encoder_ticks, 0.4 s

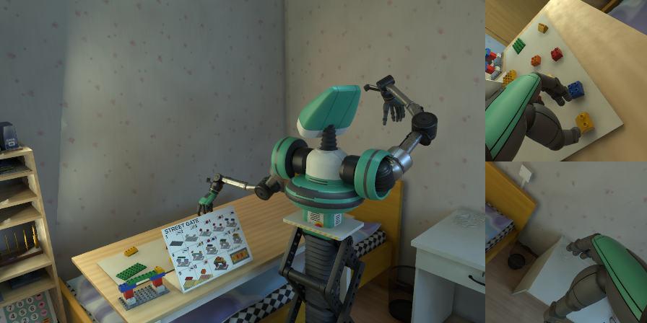R joints 121 17 -80 71 -99 96 -127, 524 -20 603, 0 0 -100, 100 0 0, 96, tips 15 -12 123, 21 106 124, 4 106 125, -13 107 122, -28 104 102. L joints 19 35 95 60 -56 -85 76, -40 771 79, 1 -1 -100, 99 -15 1, 44, tips 15 -18 124, 24 -76 125, 7 -77 125, -10 -41 66, -21 -39 59. Torso joints 371. Base. Camera -1332 -838 971, 68 68 -27, 70 -72 -4
3428,2239,1139,2852,922,3135,600,96,15,-12,123,21,106,124,4,106,125,-13,107,122,-28,104,102,2266,2447,3126,2730,1410,1085,2918,44,15,-18,124,24,-76,125,7,-77,125,-10,-41,66,-21,-39,59,371,0,0,2048

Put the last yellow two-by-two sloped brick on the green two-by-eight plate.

3429,2241,1140,2855,923,3136,602,96,15,-12,123,21,106,124,4,106,125,-13,107,122,-28,104,102,2266,2447,3128,2731,1411,1086,2916,44,15,-18,124,24,-76,125,7,-77,125,-10,-41,66,-22,-39,59,371,1,0,2048
